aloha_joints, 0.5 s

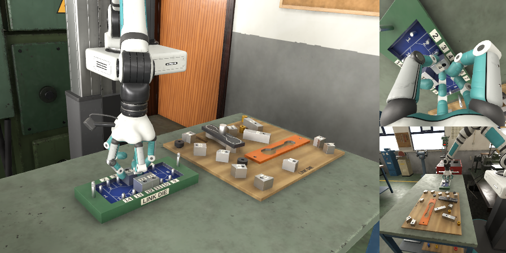R joints 30 41 101 -3 38 -118, 522 -275 43, -2 -2 -100, -1 100 -2, 17, tips 0 -25 147, 26 -8 108, 6 10 146, -8 10 146, -25 -9 108. Torso joints 742. Base. Camera 1150 -684 457, -68 64 -36, 67 74 6
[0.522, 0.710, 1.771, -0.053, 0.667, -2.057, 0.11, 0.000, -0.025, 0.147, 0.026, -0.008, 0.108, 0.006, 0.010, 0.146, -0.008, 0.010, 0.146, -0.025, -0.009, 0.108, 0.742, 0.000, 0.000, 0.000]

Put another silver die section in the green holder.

[0.522, 0.709, 1.772, -0.053, 0.667, -2.056, 0.22, 0.000, -0.028, 0.147, 0.026, -0.008, 0.109, 0.015, 0.022, 0.147, -0.012, 0.015, 0.146, -0.025, -0.009, 0.108, 0.742, 0.000, 0.000, 0.000]
